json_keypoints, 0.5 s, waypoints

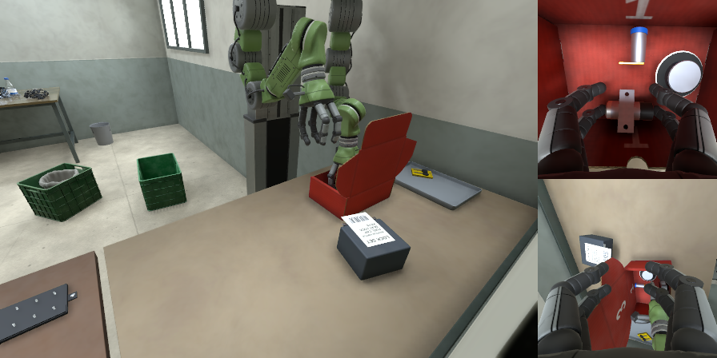R 463 -200 250, 34 -1 -94, -94 5 -34, 50, tips 19 -33 146, 18 33 146, -18 33 146, -18 -33 146. L 427 -19 30, 16 1 -99, 5 -100 0, 59, tips 19 38 147, 18 -38 146, -18 -39 146, -18 46 146. Base. Camera 940 -636 488, -75 44 -50, 50 87 1
{"right": {"points": [421.9, -198.8, 363.0, 496.0, -202.3, 262.4, 430.1, -198.7, 238.2], "thumb": [18.6, -33.3, 146.2], "index": [18.4, 33.0, 146.4], "middle": [-18.4, 32.9, 146.3], "ring": [-18.4, -33.3, 146.3]}, "left": {"points": [408.4, -19.5, 148.0, 429.1, -58.4, 29.5, 425.2, 21.0, 29.5], "thumb": [18.5, 37.7, 146.6], "index": [18.4, -37.8, 146.4], "middle": [-18.4, -38.5, 146.2], "ring": [-18.4, 45.8, 146.4]}, "base": [0.0, 0.0, 0.000]}

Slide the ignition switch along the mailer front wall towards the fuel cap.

{"right": {"points": [421.8, -198.8, 363.0, 496.0, -202.3, 262.5, 429.8, -198.7, 238.2], "thumb": [18.6, -33.4, 146.2], "index": [18.4, 32.6, 146.2], "middle": [-18.4, 32.6, 146.4], "ring": [-18.4, -33.6, 146.0]}, "left": {"points": [408.7, -20.0, 148.2, 429.5, -66.4, 29.7, 425.0, 28.0, 29.6], "thumb": [18.5, 47.7, 146.6], "index": [18.4, -47.8, 146.4], "middle": [-18.4, -37.2, 146.6], "ring": [-18.4, 31.8, 145.8]}, "base": [0.0, -0.1, 0.000]}
